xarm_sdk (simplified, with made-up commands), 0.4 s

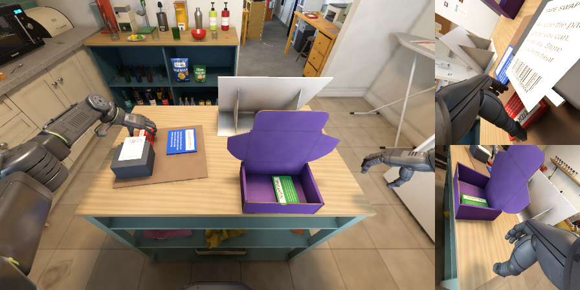R 400 -457 994, 0 0 -100, 76 64 0, 51, tips 12 8 104, 17 71 106, 3 71 106, -11 71 102, -23 73 92. L 665 316 913, 30 4 -95, -14 99 0, 81, tips 12 8 104, 17 -84 106, 3 -87 105, -11 -87 102, -23 -85 87. Base. Head 0 47. Camera 133 -1 1415, 68 0 -73, 0 -100 0
right.set_servo_cartesian([399.8, -457.2, 994.3, -180.0, -0.1, 130.1])
right.set_gripper_position(534)
right.move_thumb(12.5, 7.6, 104.2)
right.move_index(17.4, 71.0, 105.6)
right.move_middle(3.4, 70.8, 105.7)
right.move_ring(-10.8, 71.3, 102.2)
right.move_little(-23.0, 72.9, 92.2)
left.set_servo_cartesian([665.3, 315.9, 913.3, 180.0, 17.7, -172.2])
left.set_gripper_position(850)
left.move_thumb(12.3, 8.4, 103.9)
left.move_index(17.4, -83.8, 105.9)
left.move_middle(3.4, -86.5, 104.8)
left.move_ring(-10.5, -86.9, 102.2)
left.move_little(-23.3, -85.1, 87.3)
base.move(0.0, 0.0, 0.0)
head.move(0.0, 46.9)

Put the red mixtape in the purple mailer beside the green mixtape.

right.set_servo_cartesian([399.9, -457.3, 994.2, -180.0, -0.1, 130.1])
right.set_gripper_position(539)
right.move_thumb(12.5, 7.7, 104.2)
right.move_index(18.2, 71.5, 105.6)
right.move_middle(2.9, 71.6, 105.5)
right.move_ring(-10.8, 70.9, 101.5)
left.set_servo_cartesian([665.8, 316.4, 883.8, 179.9, 17.7, -172.2])
left.move_thumb(12.4, 8.4, 103.9)
left.move_index(17.5, -86.9, 104.8)
left.move_middle(3.4, -86.7, 104.8)
left.move_ring(-10.5, -87.4, 102.1)
left.move_little(-23.5, -86.4, 87.1)
base.move(-0.1, 0.0, 0.0)
